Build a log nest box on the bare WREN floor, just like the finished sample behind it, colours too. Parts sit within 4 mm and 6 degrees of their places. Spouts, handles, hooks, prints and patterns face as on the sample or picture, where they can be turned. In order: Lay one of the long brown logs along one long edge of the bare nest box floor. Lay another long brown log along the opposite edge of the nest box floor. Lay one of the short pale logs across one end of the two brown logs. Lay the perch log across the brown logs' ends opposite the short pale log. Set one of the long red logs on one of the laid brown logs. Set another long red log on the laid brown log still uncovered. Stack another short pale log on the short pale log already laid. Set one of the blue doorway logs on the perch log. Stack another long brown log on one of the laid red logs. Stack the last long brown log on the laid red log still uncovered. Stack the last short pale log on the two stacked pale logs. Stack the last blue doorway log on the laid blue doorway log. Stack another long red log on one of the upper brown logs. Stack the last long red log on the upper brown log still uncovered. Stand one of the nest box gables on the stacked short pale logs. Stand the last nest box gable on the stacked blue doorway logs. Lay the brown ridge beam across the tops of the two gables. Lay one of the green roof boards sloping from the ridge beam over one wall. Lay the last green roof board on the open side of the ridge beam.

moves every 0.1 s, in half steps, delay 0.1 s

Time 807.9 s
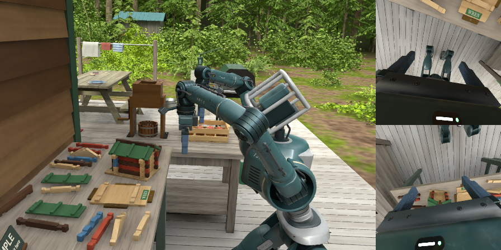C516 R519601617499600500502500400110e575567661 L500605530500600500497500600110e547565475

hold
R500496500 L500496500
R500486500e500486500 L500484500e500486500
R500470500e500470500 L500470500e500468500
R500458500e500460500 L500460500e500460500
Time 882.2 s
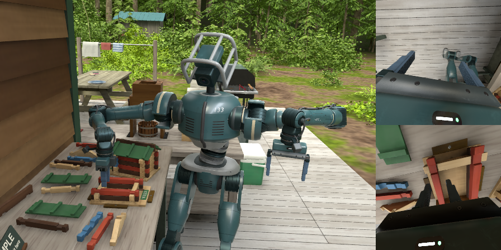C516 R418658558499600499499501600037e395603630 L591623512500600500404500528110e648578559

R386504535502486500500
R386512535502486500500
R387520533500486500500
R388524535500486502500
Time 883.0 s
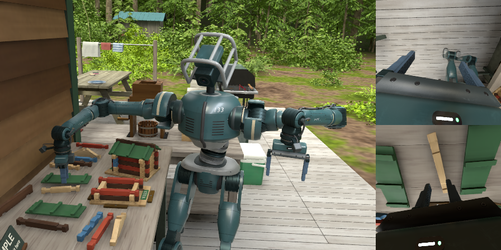C516 R370665571500600500480500598037e395597642 L591623512500600500404500528110e648578559

R484516504
R498504500
hold
hold
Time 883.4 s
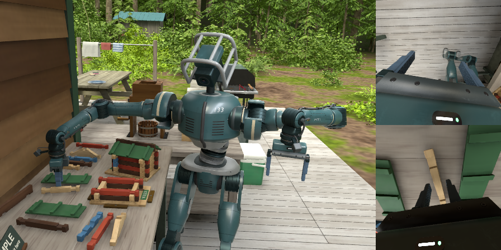C516 R365669573500600500479500598037e395598641 L591623512500600500404500528110e648578559

hold
hold
R502498498
hold
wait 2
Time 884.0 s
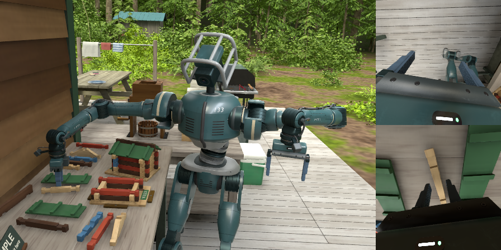C516 R365669573500600500479500598037e395599641 L591623512500600500404500528110e648578559

R504518499
R508534497500498498500
R506540499
R500536500
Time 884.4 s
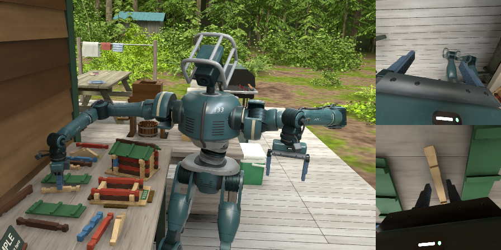C516 R366674572501600500478500598037e395600640 L591623512500600500404500528110e648578559

R500520500
R500506500500500502500
hold
hold
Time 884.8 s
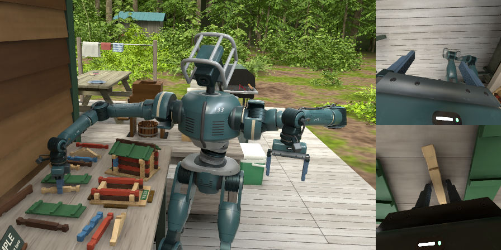C516 R366678572500600500478500598037e395601639 L591623512500600500404500528110e648578559

R500500500500500500463
hold
hold
hold
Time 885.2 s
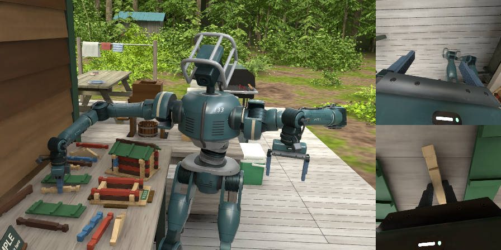C516 R366678572500600500478500598027e395601639 L591623512500600500404500528110e648578559

hold
hold
R502496500
R506472499
R512448498500494500500
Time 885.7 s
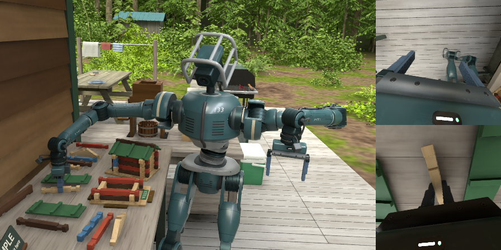C516 R366678572500600500478500598018e395601639 L591623512500600500404500528110e648578559

R532438496500480498500
R552440495500468498500
R562448494500456500500
R562456494500446500500
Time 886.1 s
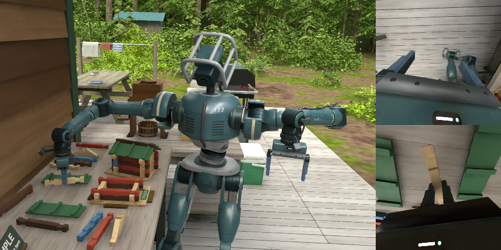C516 R373665572500600500465500594018e396596643 L591623512500600500404500528110e648578559

R560464494502442498500
R562474494502442498500
R560484494500442498500
R560490494500442498500
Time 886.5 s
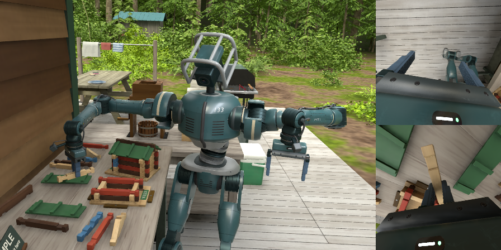C516 R387657571499600500429499570018e396594646 L591623512500600500404500528110e648578559

R560496494500442500500
R562500494500442500500
R562502496500446498500
R560504496500452498500
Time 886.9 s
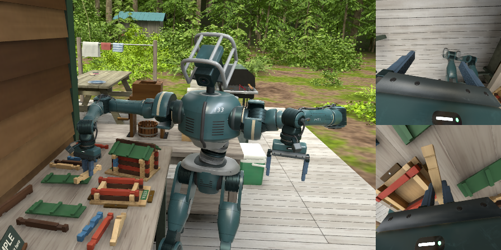C516 R400656570499600500405499532018e396594645 L591623512500600500404500528110e648578559

R552516495500462498500
R542524495500474500500
R524518497500488500500
hold
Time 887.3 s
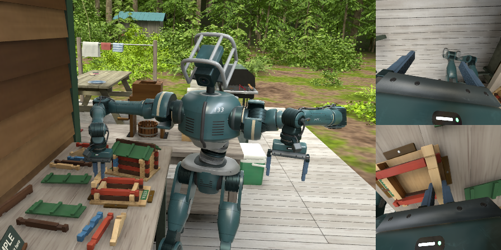C516 R412659569499600499400499502018e396596643 L591623512500600500404500528110e648578559

hold
hold
hold
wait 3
R498510502
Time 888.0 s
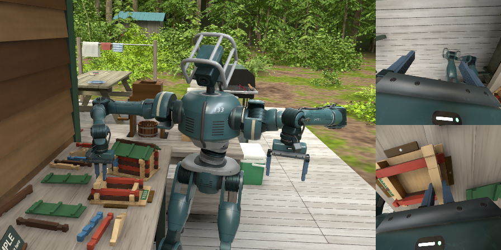C516 R413659569500600499400500501018e396596643 L591623512500600500404500528110e648578559

R497518504498500498500
R498518502
R500514500
R500512500
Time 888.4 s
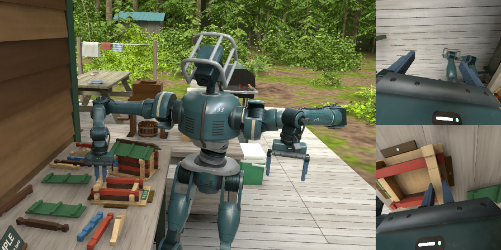C516 R412663569500600498400501501018e396596644 L591623512500600500404500528110e648578559

R500512500
R500512500
R500512500
hold
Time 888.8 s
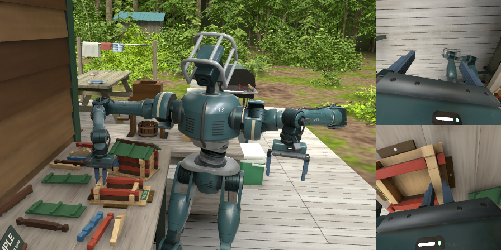C516 R412665569500600498400500501018e396597643 L591623512500600500404500528110e648578559

hold
hold
R500502500500500500519
hold
hold
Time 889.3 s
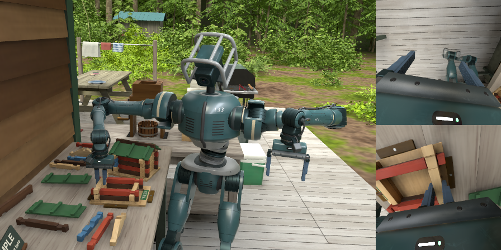C516 R412666569500600498400500501023e396597643 L591623512500600500404500528110e648578559

hold
hold
hold
R500486498
R500462498
